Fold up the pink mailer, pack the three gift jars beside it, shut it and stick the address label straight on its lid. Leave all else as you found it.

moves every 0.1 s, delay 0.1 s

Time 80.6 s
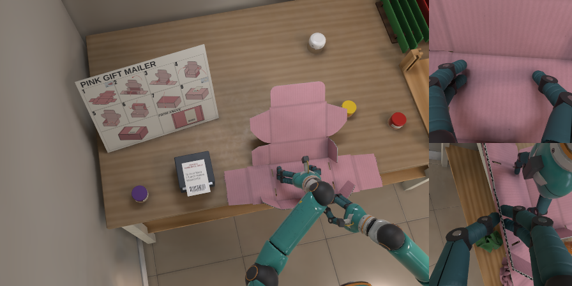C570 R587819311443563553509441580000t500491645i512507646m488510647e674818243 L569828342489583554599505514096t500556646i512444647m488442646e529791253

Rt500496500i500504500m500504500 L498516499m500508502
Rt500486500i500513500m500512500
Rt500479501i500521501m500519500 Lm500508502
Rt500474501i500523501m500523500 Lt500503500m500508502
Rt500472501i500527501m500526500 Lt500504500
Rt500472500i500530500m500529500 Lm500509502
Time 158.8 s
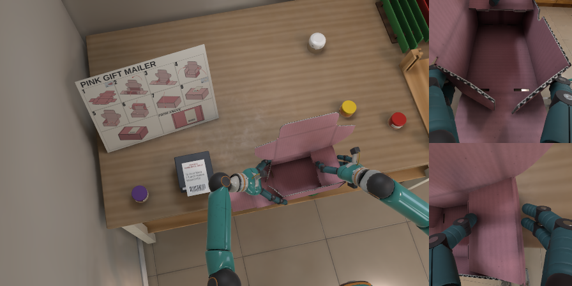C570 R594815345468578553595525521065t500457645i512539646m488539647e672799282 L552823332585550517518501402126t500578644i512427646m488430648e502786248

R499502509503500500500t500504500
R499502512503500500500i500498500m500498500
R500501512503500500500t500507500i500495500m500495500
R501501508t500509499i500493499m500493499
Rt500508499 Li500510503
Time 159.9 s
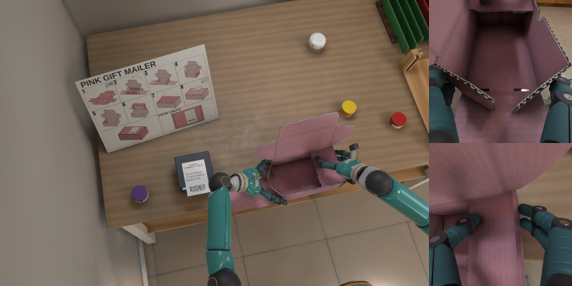C570 R593815350467575557594525523056t500461645i512532646m488535647e672799282 L552823332585550516518501402126t500578644i512427645m488429648e502786248

R501506501504501498500t500516497
R500507501504500498500t500515497i500489498m500486498
R500507501503500498500t500512498i500489498m500486498
R501508501503500497500t500511498i500489498m500486498e503500499
R500509500503500497500t500510498i500490498m500486498
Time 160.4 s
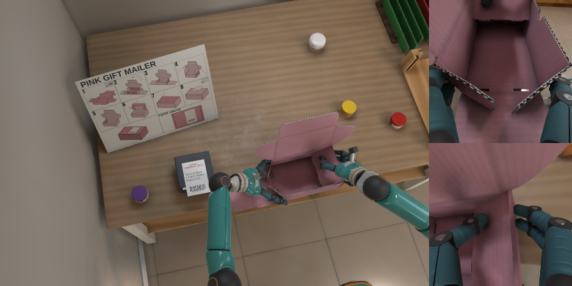C570 R594817350470572563595519523035t500474644i512524645m488527645e672801280 L552824332585550516518501402126t500578644i512427645m488429648e503786248

R500509500502500497500t500510498i500490499m500487498
R500509500502500497500
R500508500502500497500
R500507500502500498500
R500507501501500497500t500509498i500490498m500489498
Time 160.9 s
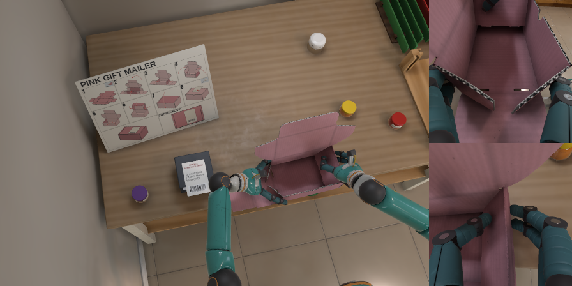C570 R595819351475570567597511524024t500479643i512520645m488521645e673801280 L552824332585550516518501402126t500578644i512427645m488429648e502786248

R500507501500500497500t500509498i500490498m500489498
R500506502501500497500t500508498i500490498
R499506502501500497500t500508498i500490498m500490498
R499506502501500497500m500490498
R499506502501500497500t500506499i500491498
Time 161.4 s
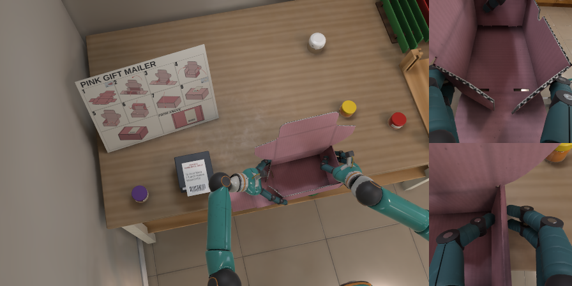C570 R596821351480570569597505523013t500485642i512515645m488516645e672801280 L552824332585550516518501402126t500578644i512427645m488429647e502786248

R500506502i500490497m500491498
R499506502500499499500t500506499
Ri500491497
hold
hold
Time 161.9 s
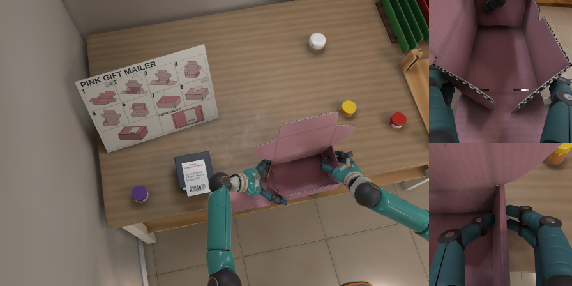C570 R596821351481569570597502524011t500486643i512514644m488514645e672801280 L552824332585550516518501402126t500578644i512427645m488429647e503785248

Rt500508497i500489496m500490497
Rt500514494i500485494m500486495
hold
Rt500515493i500483493m500484494
R499505501499500500500i500483494
Rt500515494
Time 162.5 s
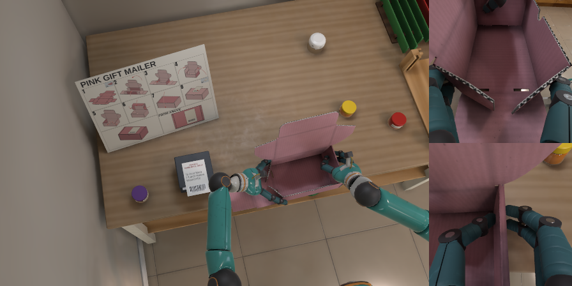C570 R596821352482569570597502524009t500487643i512513644m488513644e672801280 L552824332585550516518501402126t500578644i512427645m488429647e503786248

Ri500484494
R498505501
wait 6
Lt500483506i500508504m500519505
Lt500485505i500506503m500516504
Lt500486505i500506503m500514504
Lt500487505m500513504
Lt500488505i500507503m500513504
Lm500512504
R498506501t500512495i500487495m500487495 Lt500489505i500507503
R499512501501500499500t500509497i500490497m500490497 Lm500511504
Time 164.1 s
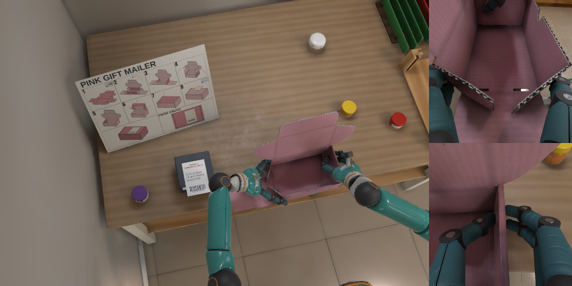C570 R597821352482569570597502524009t500487643i512512644m488513645e672801280 L552824332585550516518501402126t500578644i512424645m488428647e502786248

R499518500503500497500t500506498i500492497m500491497 Li500507503
R500519500i500494498m500493498 Lt500489504
Rt500505498i500494499m500494499
R500511500t500505498i500495499m500495499
R500513500m500495499
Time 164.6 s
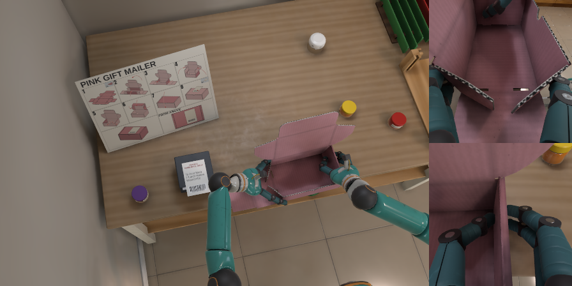C570 R596824352483567573597499524011t500485643i512514645m488514645e672802279 L552824332585550516518501402126t500578644i512423644m488427647e503785248

R501514501t500504498
R501515501t500504499i500495499m500495499
R501516501
Rt500503499
Ri500495498m500495498
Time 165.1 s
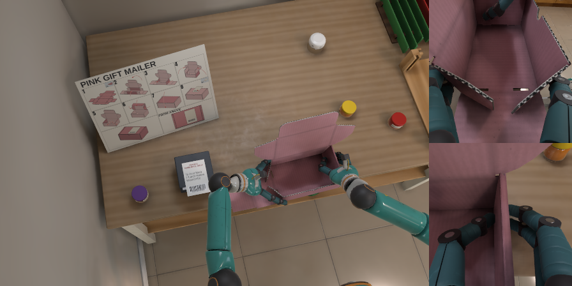C570 R596826352484568571597499523013t500485643i512515646m488515646e671802279 L552824332585550516518501402126t500578644i512423644m488427647e503785248

hold
R502514501
hold
Rt500505499i500493498m500493498
R502515501t500511496i500489496m500489496
Rt500513494i500487495m500487495
R502516501t500513494i500486495m500486495
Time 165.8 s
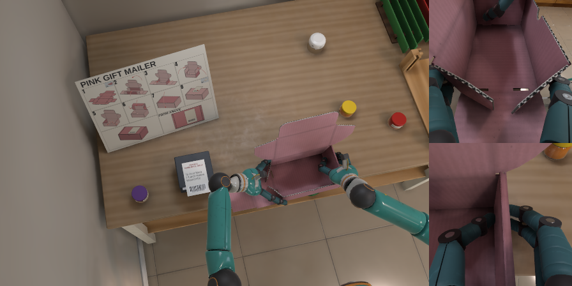C570 R596826351484569570597498523012t500486643i512515646m488515646e671802279 L552824332585550516518501402126t500578644i512423644m488427647e503786248

Rt500513495i500486495
R502517501t500512495
hold
hold
R502516501t500515493i500483494m500483494
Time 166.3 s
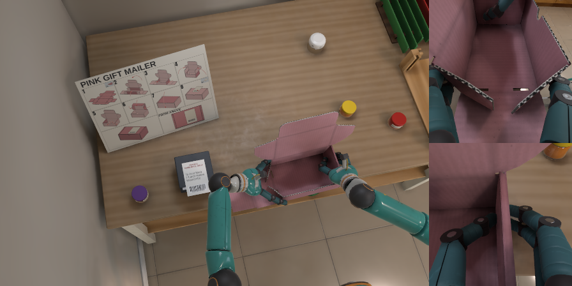C570 R596826352485569570597498523009t500488643i512514646m488514646e670802279 L552824332585550516518501402126t500578644i512423644m488427647e503785248

Rt500516492i500483493m500483493
R502515501
Ri500483493m500483493
Li500509504
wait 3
R501512501
R502508500
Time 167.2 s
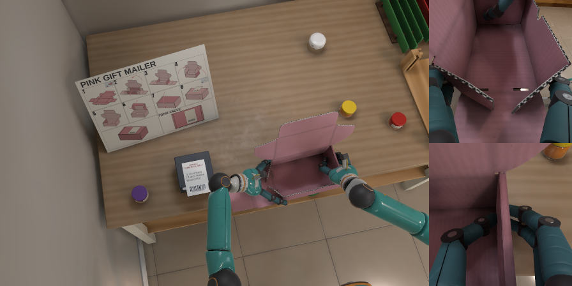C570 R596826352486569571597497522008t500489643i512514646m488514646e670802279 L552824332585550516518501402126t500578644i512423644m488427647e503786248

R502505500
R501503500 L501506499
R501501500
hold
R501501500
hold
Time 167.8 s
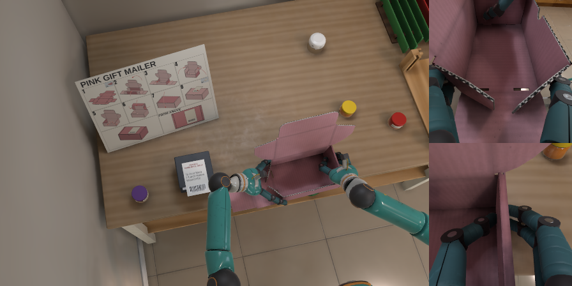C570 R596826352485569571597498523008t500488643i512513646m488513646e670803279 L552824332585550516518501402126t500578644i512424645m488428647e502786248

hold
R501501501501499503500
R501502501499498504500
R501502501497498505500
R501502500495498505500
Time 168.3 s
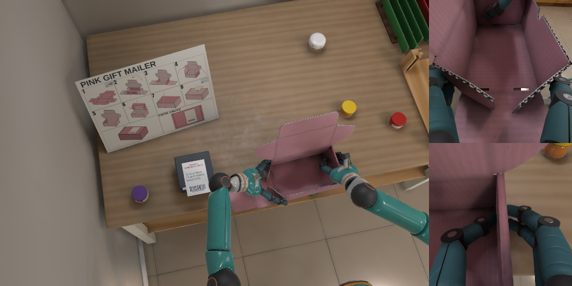C570 R597826352483570569597501523008t500488643i512513646m488513646e671803279 L552824332585550516518501402126t500578644i512424645m488428647e502786248

R500502500494498505500
R500502500495498506500t500511494i500490496m500488495
R500503500497499506500t500512494i500490496m500487495
Rt500515492i500488496m500485494
R499503499t500518491i500487495m500484493
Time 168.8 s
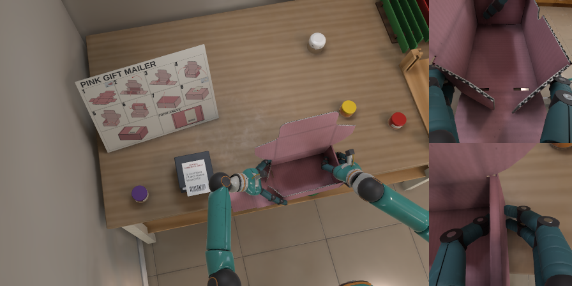C570 R597826352476573564597511524008t500487643i512511645m488513646e673802278 L552824332585550516518501402126t500578644i512424645m488428647e502786248

hold
hold
hold
R499503499498499501500
R499502500496499503500
R499502500495500505500
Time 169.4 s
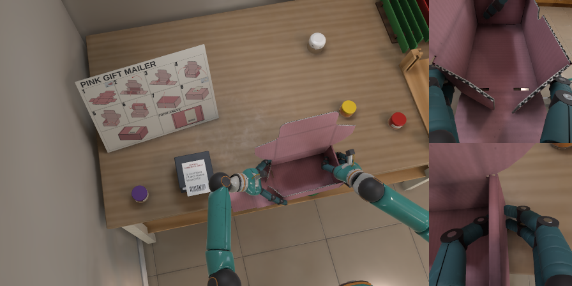C570 R597826352475573563596512524007t500488643i512511645m488513646e673802278 L552824332585550516518501402126t500578644i512424645m488428647e502786248

R499503499496500506500
R499503499497500506500
Rt500518490i500489496
hold
R498502499
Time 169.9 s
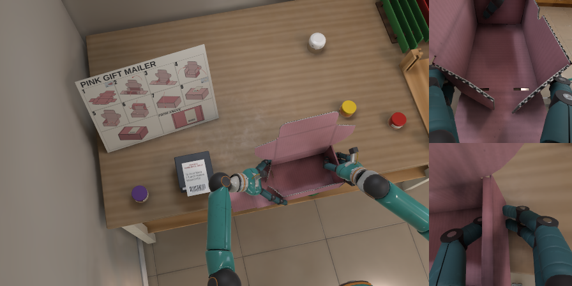C570 R597826352469574560595521524007t500488643i512510644m488513646e675803277 L552824332585550516518501402126t500578644i512424645m488428647e502786248

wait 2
R498503499500500498500i500491497
R498506499501501494500
R497508499501501491500
R497511499501501489500
R498513499502501490500
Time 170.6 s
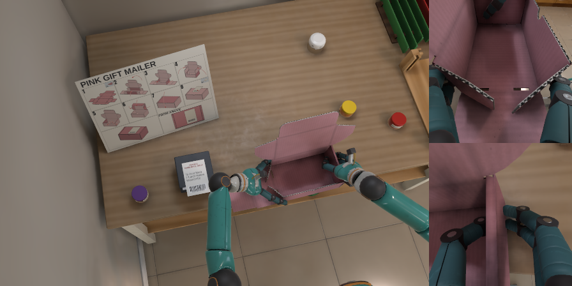C570 R597826352475574562596512523006t500488643i512510644m488512645e673802278 L552824332585550516518501402126t500578644i512424645m488428647e503786248

R499516498504500493500
R500518498505500497500t500515493i500486494
R500518498506500500500
R500520498507501501500
hold
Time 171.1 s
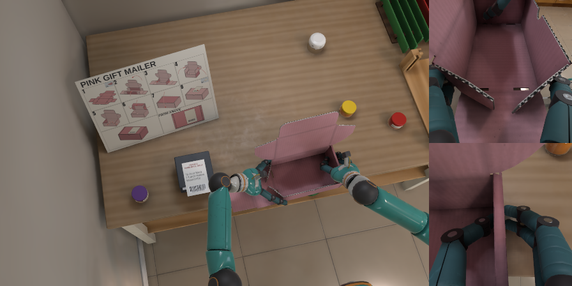C570 R597827352482571568597501524004t500490642i512511645m488511644e671803278 L552824332585550516518501402126t500578644i512423645m488428647e503785248

R500519498
R500518498
R500517498
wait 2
Rt500510495i500489496m500489496
Rt500507497i500491497m500491497
Rt500505498i500493498m500493498
Rt500503499i500494499m500494499
Rt500502499i500495499m500495499
R499518498i500496499m500495499
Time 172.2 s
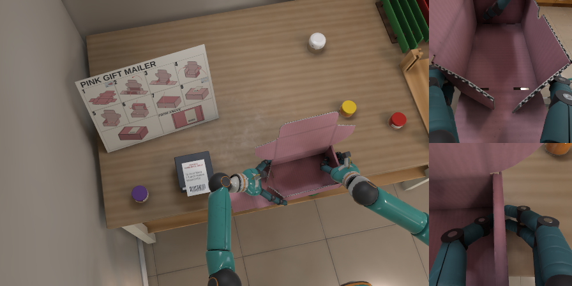C570 R597827352483571568597501523005t500490642i512511645m488512645e671803278 L552824332585550516518501402126t500578644i512423645m488428647e503786248

Rt500501500m500495499
Rm500496499
Ri500496499
Rt500501500
hold
R500518498i500498500m500498500
R500519498t500500499i500499500m500499500
Rt500499500i500500499m500501500
R500520499t500499500i500500499m500500499
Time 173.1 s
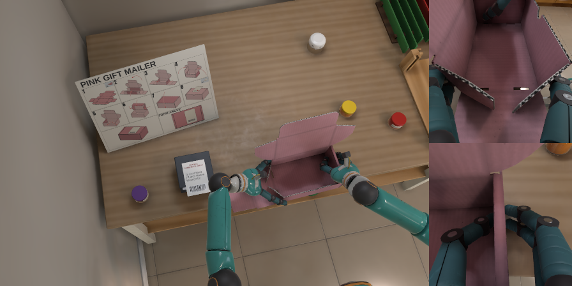C570 R597827352482571568597502524007t500489643i512513646m488513646e671803278 L552824332585550516518501402126t500578644i512424645m488428647e503786248

Rt500501500
Rt500501500
R501520499t500495503i500502501m500501501
Rt500498501i500499500m500499500
Rt500502499i500496499m500496499
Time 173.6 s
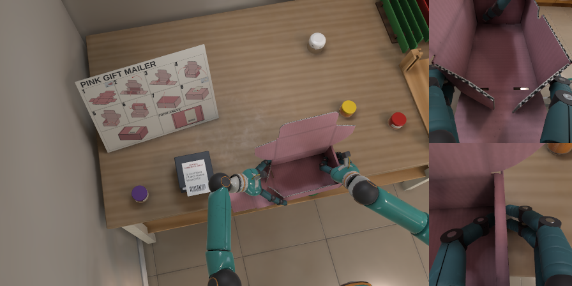C570 R597827352481572567597502524010t500488643i512514646m488515646e671803278 L552824332585550516518501402126t500578644i512423645m488428647e503786248

R501520499507502500500t500504499i500496499m500496499
Rt500503499
Rt500501500i500498499 L500501502500500500500
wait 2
Ri500497500
L500501501
hold
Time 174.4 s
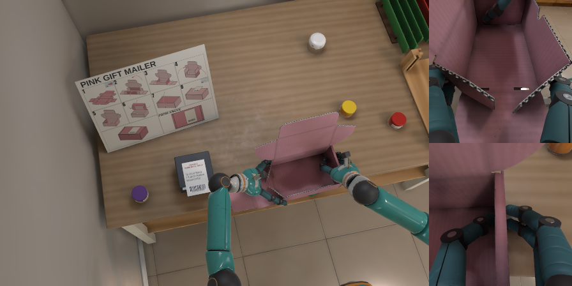C570 R597827352481572567597502525010t500487644i512514646m488514646e671803278 L552824332585550517518502402126t500578644i512424645m488428648e502786248

Rt500502499i500497499
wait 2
Rt500501500i500498499 Lt500494503i500505502m500505502
Rt500500501i500499500m500499500 Lt500499500i500501500m500501500
Rt500499501 Lt500501499i500499499m500499499
Lt500502498i500497498m500497498
Rt500499500i500499500m500499500 Lm500498499
hold
Rt500499500i500499500 Li500500501m500498499
Ri500500499m500499500 Lt500500501i500501501m500497499
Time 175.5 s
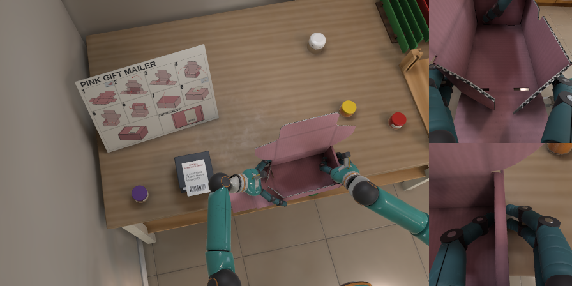C570 R597827352481572567597502525012t500485645i512514647m488515646e671803278 L552824332585550516518501402126t500581641i512421643m488425646e502786248

Rt500498501i500501500m500501500 Lt500499501i500501501
Lt500498501m500498499
Ri500501500m500501500 Lm500499499
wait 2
L500503502
L500504502
Lt500499501
